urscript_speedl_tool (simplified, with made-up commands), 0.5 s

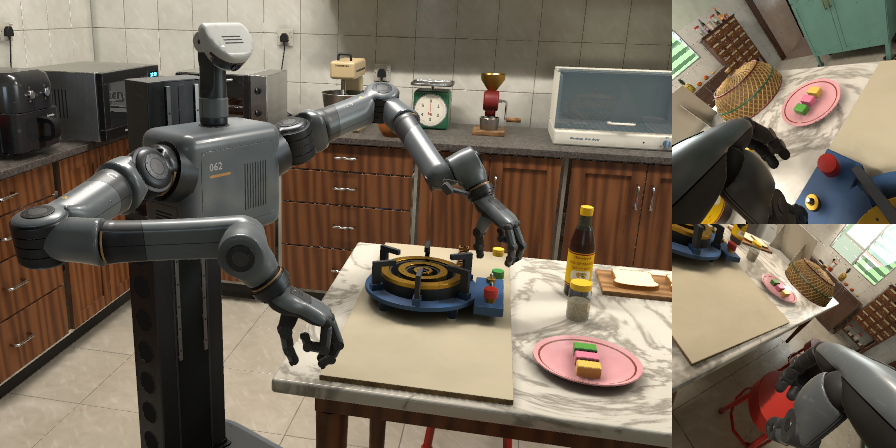R -35 558 1061, 0 100 0, 100 0 8, 30, tips 17 23 123, 26 70 125, 6 70 124, -13 40 66. L 376 538 1526, -2 100 -4, -78 1 62, 57, tips 17 -10 123, 27 -83 125, 6 -83 124, -13 -40 66. Base. Camera 681, 1 29 96, 100 -2 0

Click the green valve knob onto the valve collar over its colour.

right: speedl(in_tool([0.000, 0.000, 0.000, 0.00, 0.00, 0.00]), a=5)
right: rq_move(173)
right: set_thumb([0.000, 0.000, 0.000])
right: set_index([0.000, 0.000, 0.000])
right: set_middle([0.000, 0.000, 0.000])
right: set_ring([0.000, 0.000, 0.000])
left: speedl(in_tool([-0.225, 0.087, 0.025, 0.00, -0.05, -0.32]), a=5)
left: rq_move(104)
left: set_thumb([0.000, 0.000, 0.000])
left: set_index([0.000, 0.000, 0.000])
left: set_middle([0.000, 0.000, 0.000])
left: set_ring([0.000, 0.000, 0.000])
set_base([0.000, 0.000, 0.000])
